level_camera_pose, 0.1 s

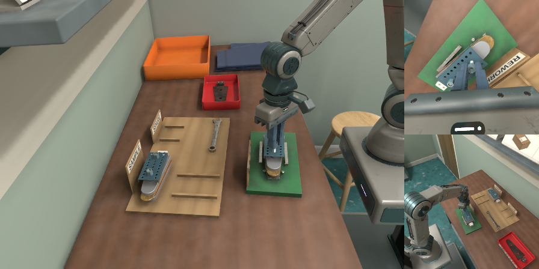R 154 518 685, 0 100 -1, -77 0 -64, 13. Base. Camera 617, -4 58 82, 100 7 0
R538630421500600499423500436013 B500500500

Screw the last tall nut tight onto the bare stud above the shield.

R539632421500600499423499436007
